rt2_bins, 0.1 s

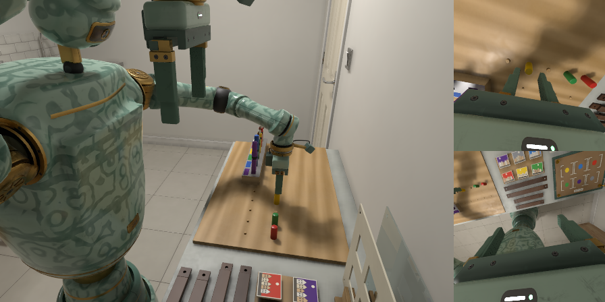R 377 -164 478, 0 0 -100, 0 -100 0, 110. L 513 274 80, 1 0 -100, 1 -100 0, 38. Base. Camera 512 -542 590, -18 88 -43, 98 20 -1

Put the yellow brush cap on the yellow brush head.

0 128 128 128 128 128 128 0 128 128 124 128 128 128 167 128 128 128
